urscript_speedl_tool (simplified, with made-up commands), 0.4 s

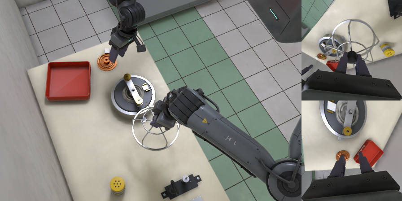R -89 1059 671, -29 94 -17, -59 -32 -74, 41. L 59 1004 392, -32 94 12, -34 0 -94, 27. Base. Camera 1219, 3 91 42, 100 -4 0

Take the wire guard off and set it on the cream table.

right: speedl(in_tool([0.056, 0.011, 0.017, 0.04, 0.00, 1.30]), a=5)
right: rq_move(143)
left: speedl(in_tool([0.079, 0.035, 0.115, 0.00, 0.00, 0.00]), a=5)
left: rq_move(255)
set_base([0.000, 0.000, 0.000])
